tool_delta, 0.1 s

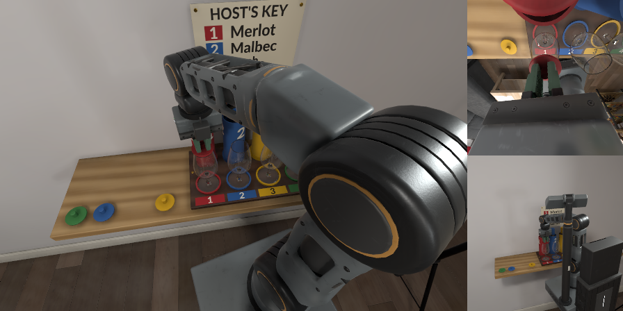R -78 392 364, 0 100 0, 95 0 33, 13. Base. Camera 592, 0 77 64, 100 0 0

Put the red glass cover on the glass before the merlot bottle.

R500500507500500500487 B500500500
